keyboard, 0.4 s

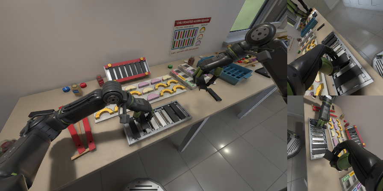R 278 296 388, 1 100 -1, -97 1 23, 27, tips 15 27 125, 24 68 125, 7 68 125, -10 42 56, -22 41 51. L -2 435 281, 0 100 0, -95 0 -32, 27, tips 14 -26 124, 23 -68 125, 6 -69 125, -10 -42 56, -22 -42 51. Base. Head 0 44. Camera 512, 0 70 72, 100 0 0

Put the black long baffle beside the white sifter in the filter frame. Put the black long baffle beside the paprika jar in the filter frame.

R> a97 f49 s42 q24 x15 L> a3 f20 s4 q4 x15
